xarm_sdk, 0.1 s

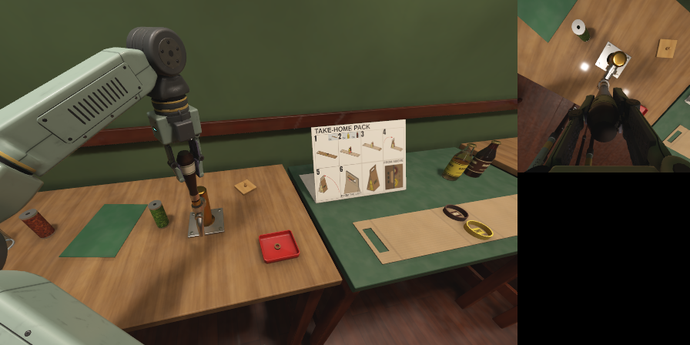R 655 62 1081, 0 0 -100, 50 -87 0, 32. Base. Camera 241 -19 1362, 78 -18 -60, -22 -98 0
arm.set_servo_cartesian([654.7, 61.7, 1080.9, -179.8, -0.3, 29.9])
arm.set_gripper_position(230)
base.move(0.0, 0.0, 0.0)

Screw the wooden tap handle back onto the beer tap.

arm.set_servo_cartesian([654.5, 61.6, 1080.2, -180.1, -0.1, 1.4])
arm.set_gripper_position(0)
